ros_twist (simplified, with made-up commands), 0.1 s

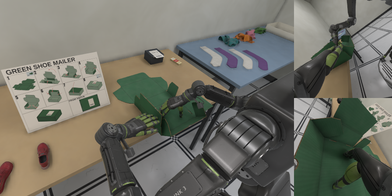R 418 7 796, 2 2 -100, 46 89 2, 96, tips 15 -12 123, 21 104 125, 4 106 125, -13 107 122, -28 103 103. L 350 258 856, 4 -38 -93, -12 92 -38, 29, tips 55 -104 74, 26 -143 97, 4 -152 103, -18 -144 97, -40 -125 83. Base. Camera -10 579 1516, 57 -49 -66, -57 -81 12

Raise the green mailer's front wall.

right_twist: {linear: {x: 0.000, y: 0.000, z: 0.000}, angular: {x: 0.00, y: 0.00, z: 0.00}}
right_gripper: {position: 0.096}
right_thumb: {thumb_x: 0.000, thumb_y: 0.000, thumb_z: 0.000}
right_index: {index_x: 0.000, index_y: 0.000, index_z: 0.000}
right_middle: {middle_x: 0.000, middle_y: 0.000, middle_z: 0.000}
right_ring: {ring_x: 0.000, ring_y: 0.000, ring_z: 0.000}
right_little: {little_x: 0.000, little_y: 0.000, little_z: 0.000}
left_twist: {linear: {x: 0.024, y: -0.057, z: 0.032}, angular: {x: -0.04, y: 0.01, z: -0.21}}
left_gripper: {position: 0.030}
left_thumb: {thumb_x: 0.000, thumb_y: 0.000, thumb_z: 0.000}
left_index: {index_x: 0.000, index_y: 0.000, index_z: 0.000}
left_middle: {middle_x: -0.001, middle_y: -0.010, middle_z: -0.007}
left_ring: {ring_x: 0.000, ring_y: 0.000, ring_z: 0.000}
left_little: {little_x: 0.000, little_y: 0.000, little_z: 0.000}
cmd_vel: {linear: {x: 0.000, y: 0.000}, angular: {z: 0.00}}
